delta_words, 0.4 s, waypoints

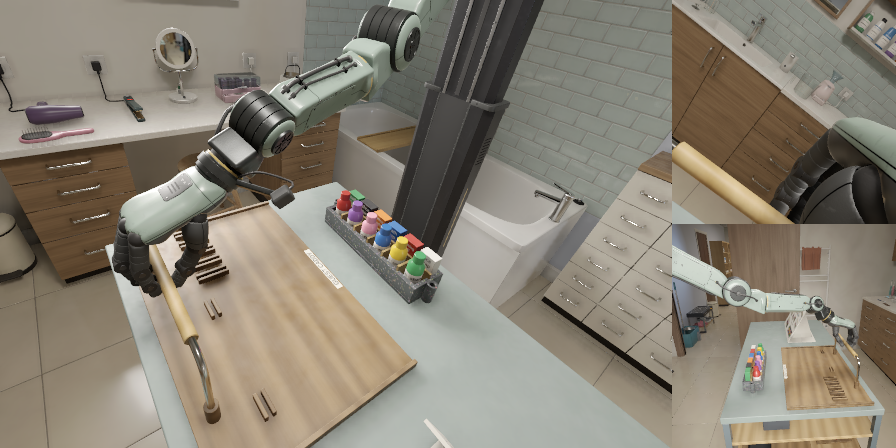R -201 382 328, -17 98 -13, -78 -21 -59, 11, tips 20 38 148, 27 68 150, 5 69 150, -16 69 146. Base. Camera 527, 7 61 79, 99 -12 0

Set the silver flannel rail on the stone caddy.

R up 1 cw 1 close 11t502517495i500491497m500496499r500496499 B500500500
